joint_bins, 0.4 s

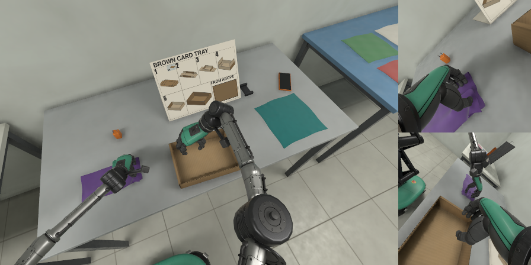R joints 68 52 -61 50 112 -87 -92, 535 -376 942, 0 4 -100, 9 100 4, 44, tips 15 17 124, 21 76 125, 4 76 125, -13 76 122, -27 79 109. L joints 66 -9 -86 42 28 -54 66, 599 -112 822, 4 0 -100, -100 6 -4, 37, tips 15 -21 124, 21 -73 125, 4 -72 125, -12 -73 122, -28 -75 109. Torso joints 314. Base. Camera 220 -313 1601, 49 -15 -86, -35 -94 -4

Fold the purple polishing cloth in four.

128 128 128 128 128 128 128 115 128 128 128 128 128 128 128 128 128 128 128 128 128 128 128 130 141 130 149 132 126 119 148 128 135 128 128 120 128 128 121 128 128 119 128 128 120 128 128 128 128 128
